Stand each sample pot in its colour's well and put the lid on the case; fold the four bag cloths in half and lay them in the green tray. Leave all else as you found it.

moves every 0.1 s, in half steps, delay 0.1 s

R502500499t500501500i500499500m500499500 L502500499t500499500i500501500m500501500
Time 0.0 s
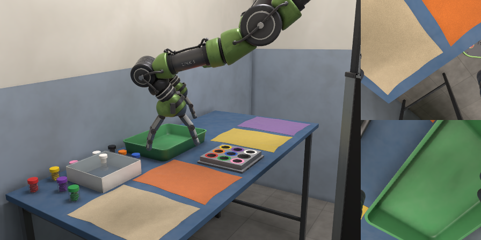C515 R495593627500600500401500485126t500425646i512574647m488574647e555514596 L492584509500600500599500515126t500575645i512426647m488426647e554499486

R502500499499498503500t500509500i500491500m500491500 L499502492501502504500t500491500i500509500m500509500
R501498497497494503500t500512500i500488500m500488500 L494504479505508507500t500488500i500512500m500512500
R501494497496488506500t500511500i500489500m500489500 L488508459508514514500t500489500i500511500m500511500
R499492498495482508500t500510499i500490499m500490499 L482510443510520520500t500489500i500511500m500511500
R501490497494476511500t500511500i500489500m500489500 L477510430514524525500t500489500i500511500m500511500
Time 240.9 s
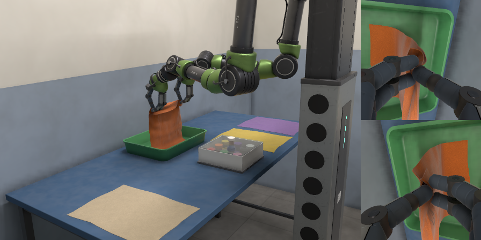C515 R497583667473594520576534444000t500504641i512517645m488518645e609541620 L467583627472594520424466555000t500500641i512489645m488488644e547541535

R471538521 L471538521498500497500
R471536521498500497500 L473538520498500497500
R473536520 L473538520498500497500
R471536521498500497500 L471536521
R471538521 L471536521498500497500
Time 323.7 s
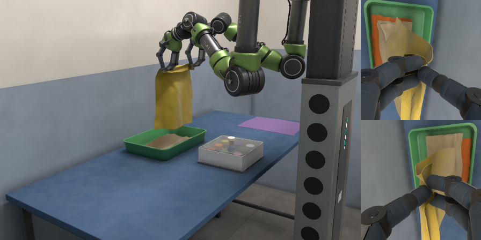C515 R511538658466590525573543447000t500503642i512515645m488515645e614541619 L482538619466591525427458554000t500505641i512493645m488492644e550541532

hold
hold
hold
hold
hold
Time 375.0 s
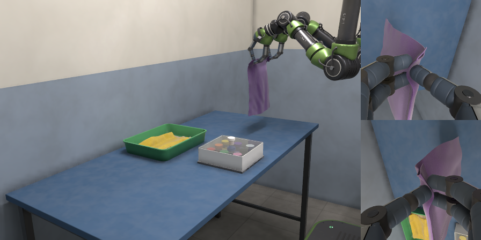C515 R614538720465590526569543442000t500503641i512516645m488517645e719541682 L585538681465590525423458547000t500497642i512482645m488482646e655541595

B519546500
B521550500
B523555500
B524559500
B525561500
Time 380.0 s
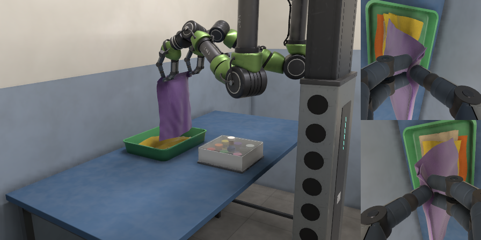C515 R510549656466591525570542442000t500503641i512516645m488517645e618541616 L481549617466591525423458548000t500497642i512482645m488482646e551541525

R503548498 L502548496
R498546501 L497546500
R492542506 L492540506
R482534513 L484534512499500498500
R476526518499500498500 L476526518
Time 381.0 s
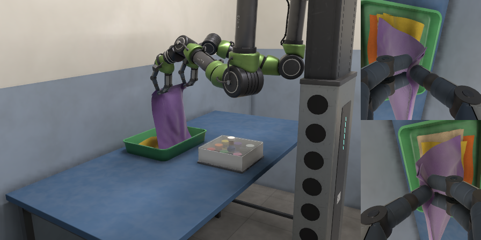C515 R501562662468592523570539441000t500504641i512516645m488516645e611541617 L472562623468592523422461548000t500497642i512482645m488482646e548541531

R469522525499500498500m500485494 L468522524499500498500
R471526524498500497500t500515490 L469524522498500497500
R471528521 L473528520
R474532519498500497500 L473532517498500497500
R476534518 L475536516
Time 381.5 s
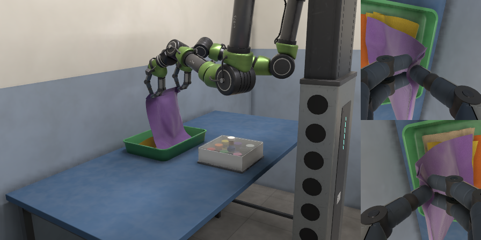C515 R495567667470593522571537440000t500504641i512516645m488516645e605540619 L466567628470593522421463549000t500496642i512482645m488482646e544540536

R479538515498500497500 L476536515498500497500
R479538515498500497500 L479538515498500497500
R480538517498500497500 L479538515498500497500
R480538517498500497500 L481540514498500497500
R479538515498500497500 L479538515
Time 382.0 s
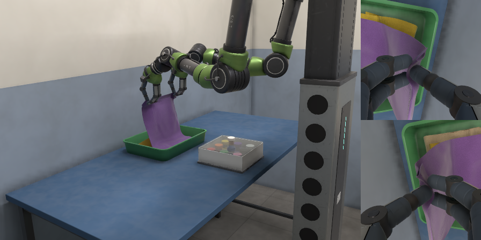C515 R489575671473594520572534440000t500504641i512516645m488516645e598539622 L460576632473594520420466550000t500496642i512482645m488482646e540539542

R481540514498500497500 L478538514498500497500
R479538515498500497500 L478538514498500497500
R479538515 L479538515498500497500
R479538515498500497500 L481540514498500497500
R480540517 L479538515498500497500
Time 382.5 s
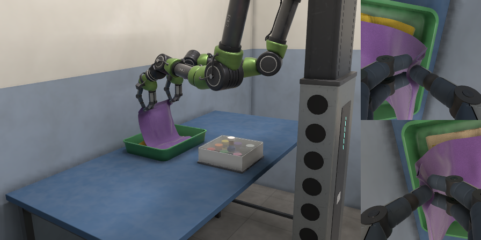C515 R484584675475595518573530439000t500504641i512516645m488516645e592538625 L455584635475595518419470550000t500496642i512482645m488482646e535538547

R480538517498500497500 L478538514498500497500
R479538515498500497500 L479538515
R479538515498500497500 L481538514498500497500
R481538514498500497500 L479538515
R482534513 L479534513498500497500
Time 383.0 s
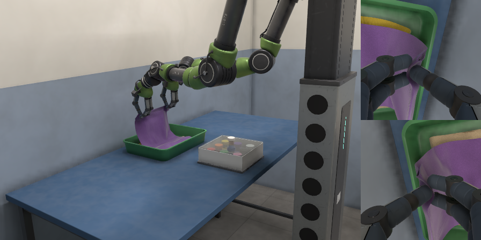C515 R480592678478596516574527438000t500504641i512516645m488516645e586536627 L451592639478596516418472551000t500496642i512482645m488482646e531536552

R485530511499500498500 L484530509
R490518507499500498500 L492518506
hold
R501502502 L500502500
hold
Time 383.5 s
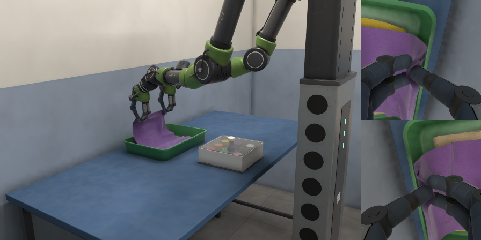C515 R477596680479597515574526438000t500504641i512516645m488516645e581534630 L448596641479597515418474551000t500496642i512482645m488482646e528534556

hold
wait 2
R506506495498500497500 L506506495496500495500
R511510492494500492500 L513510491493500490500
R517514490492500489500 L518514487491500487500
R519516489489498485500 L519516486491500487500
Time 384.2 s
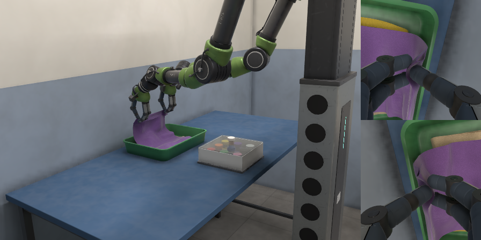C515 R478597679482597513575522438000t500504641i512516645m488516645e581533630 L449597640482598513417478552000t500496642i512482645m488482646e527533557

R521516487489498485500 L521516487489500485500
R521516487489498485500 L522516486489500485500
R521516487489500485500 L521516487489498485500
R521516487491500484500 L521516485489498485500
R519516486491500484500 L519516486489500485500
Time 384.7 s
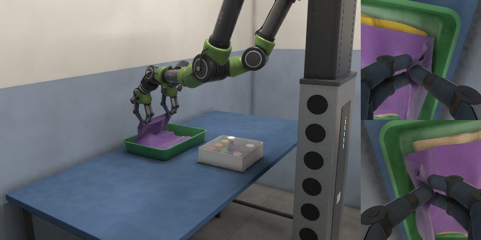C515 R482601677491599506577510437000t500504641i512516645m488516645e579533631 L454600637491599506415490552000t500496642i512482645m488482646e526533558

R521516487489498485500 L519516486491500484500
R521518487489498485500 L519516486491500484500
R521518487489498485500 L519518486488498484500
R519520489488500484500 L519520486488498484500
R516518491489500485500 L519520489489500485500
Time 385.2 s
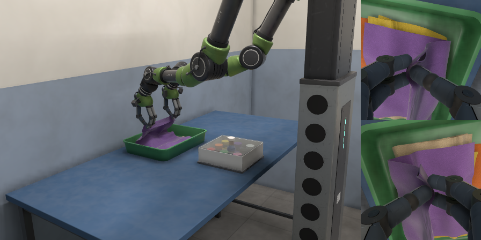C515 R487605673504600497578495438000t500504641i512516645m488516645e576531632 L458604634504600497415505552000t500496641i512482645m488482646e524531561

R516520491489500485500 L516520488489500485500
R515522489489498485500 L516520488489500485500
R514522492491498484500 L516522488489500485500
R514522492491498484500 L515522489491500484500
R514522492489500485500 L515522489491500484500
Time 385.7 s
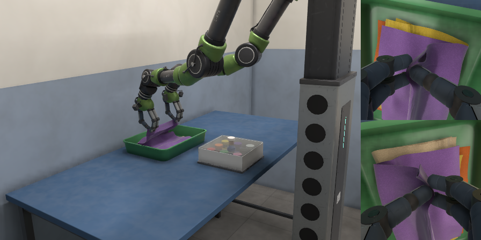C515 R490609672514598490577483439000t500504641i512516645m488516645e572529634 L462608632514598490416518551000t500496641i512482645m488482646e521529563

R514520492489500485500 L515522489491500484500
R514522492489500485500 L516522491489500485500
R514522492489498485500 L516522491489500485500
R514522492489498485500 L516522491489500485500
R514522492491498484500 L515522489489500485500
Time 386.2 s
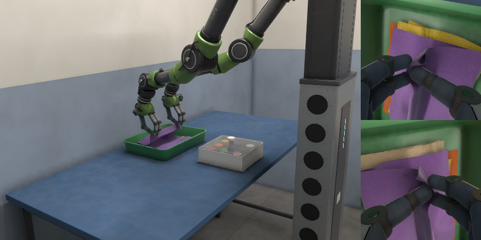C515 R493613670526595482575469441000t500504641i512516645m488516645e566524637 L465613630526595483419531549000t500496641i512482645m488482646e517525568

R514522492491500484500 L515524489489500485500
R513520491491500487500 L513522491491500484500
R512518493492500489500 L513520491492500486500
R511512495494500492500 L511514492493500490500
R508506497496500495500 L510508493495500494500
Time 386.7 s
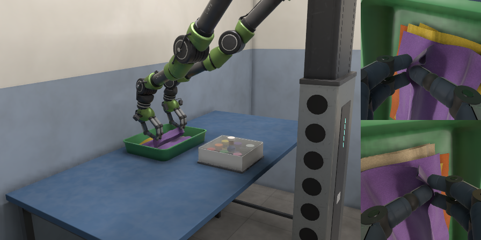C515 R496618668537590475571456445000t500504641i512516645m488516645e553512643 L469618627537589475423545546000t500496641i512482645m488482646e508514578

Re472466513
hold
hold
hold
hold
